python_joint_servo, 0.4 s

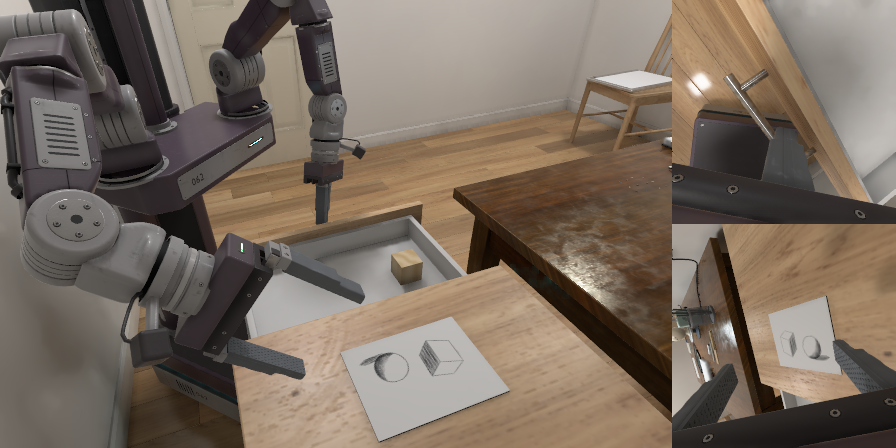R joints 41 53 70 62 60 -27, 591 -383 243, 65 44 -62, -44 -45 -78, 110. L joints -11 42 130 81 17 -68, 347 51 64, 3 -30 -95, -1 -95 30, 0. Torso joints 521. Camera 756 -641 594, -39 73 -56, 90 44 -5
right.servo_j([0.711, 0.918, 1.228, 1.074, 1.041, -0.468])
right.gripper.move(0.110)
left.servo_j([-0.199, 0.738, 2.263, 1.408, 0.303, -1.192])
left.gripper.move(0.000)
torso.move(0.521)

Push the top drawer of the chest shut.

right.servo_j([0.711, 0.923, 1.221, 1.072, 1.043, -0.464])
left.servo_j([-0.267, 0.784, 2.111, 1.212, 0.325, -0.905])
